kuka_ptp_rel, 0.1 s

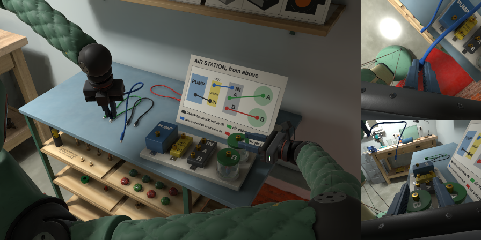R joints -53 124 30 100 22 68 -119, 729 -294 177, -13 98 -12, 99 13 0, 46. L joints 145 30 -109 134 -56 76 129, 452 30 313, 15 12 -98, 63 -78 0, 10. Torso joints 531. Base. Camera -59 -732 941, 59 54 -60, 65 -76 -5

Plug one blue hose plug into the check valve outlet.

L: PTP_REL {A1 -0.03, A2 -1.49, A3 0.64, A4 -0.05, A5 -2.42, A6 0.02, A7 -2.24}
L: GRIP(0.0)
